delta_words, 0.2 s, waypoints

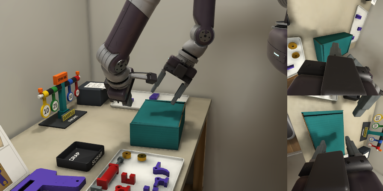R 65 311 958, -51 86 -5, -86 -50 12, 65. L -51 315 900, 11 75 66, 26 -66 71, 0. Base. Camera 1276, 0 31 95, 100 0 0

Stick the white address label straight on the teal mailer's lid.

R left 24 up 9 away 46 tipaway 1 cw 1 tipleft 3 L right 43 up 9 away 5 tipnear 5 ccw 2 tipright 2 open 3 B500500500
